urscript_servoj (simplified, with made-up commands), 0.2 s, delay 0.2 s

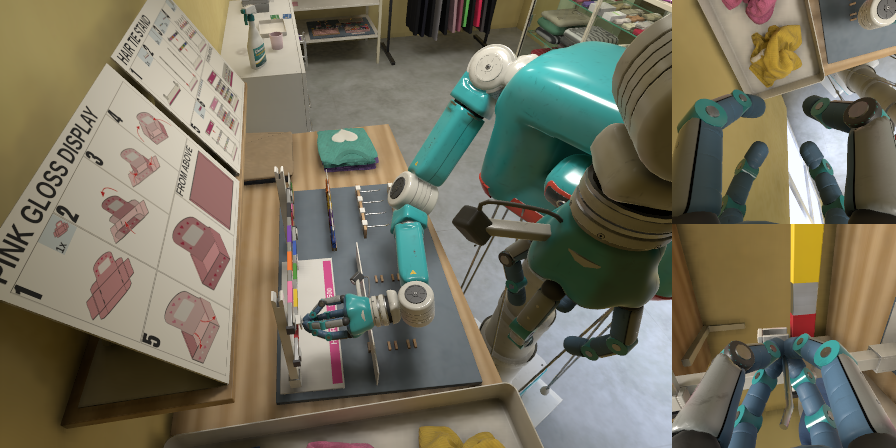R joints 35 8 -49 75 -48 -83 -46, 592 -171 179, 85 -49 -18, 25 68 -69, 0, tips 0 -7 123, 7 0 123, 0 6 124, -6 0 123. L joints 114 41 -75 62 -67 109 -40, 503 142 552, 0 0 -100, 0 -100 0, 42, tips 0 28 123, 28 0 123, 0 -28 123, -28 0 123. Torso joints 566. Base. Camera 750 185 861, -37 -58 -72, -82 57 -3
right: servoj([0.6132, 0.1477, -0.8519, 1.3083, -0.8371, -1.4504, -0.8053])
right: rq_move(255)
right: set_thumb([0.000, -0.007, 0.123])
right: set_index([0.007, 0.000, 0.123])
right: set_middle([0.000, 0.006, 0.124])
right: set_ring([-0.006, 0.000, 0.123])
left: servoj([1.9914, 0.7097, -1.3072, 1.0848, -1.1746, 1.8993, -0.6981])
left: rq_move(170)
left: set_thumb([0.000, 0.028, 0.123])
left: set_index([0.028, 0.000, 0.123])
left: set_middle([0.000, -0.028, 0.123])
left: set_ring([-0.028, 0.000, 0.123])
set_torso([0.566])
set_base([0.000, 0.000, 0.0000])

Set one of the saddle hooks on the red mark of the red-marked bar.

right: servoj([0.6182, 0.1520, -0.8927, 1.2410, -0.9128, -1.4234, -0.7276])
right: set_thumb([0.000, 0.001, 0.119])
right: set_index([0.000, -0.002, 0.119])
right: set_middle([0.000, -0.003, 0.118])
right: set_ring([0.002, -0.002, 0.119])
left: set_index([0.029, 0.000, 0.123])
left: set_middle([0.000, -0.029, 0.123])
left: set_ring([-0.029, 0.000, 0.123])
set_base([0.000, 0.000, -0.0002])
